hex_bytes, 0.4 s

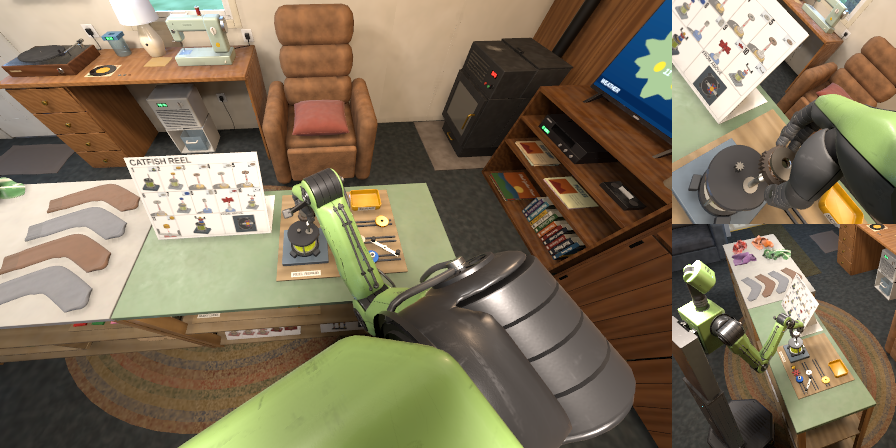R -88 543 408, 0 100 -1, -46 1 89, 45, tips 15 16 124, 24 76 125, 7 77 125, -10 42 56. Base. Head -31 56. Camera 759, 0 83 56, 100 0 0

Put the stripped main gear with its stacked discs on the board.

65C7FE7E47FC80F9BBB02800800800800800800800800800800800800800800800800800
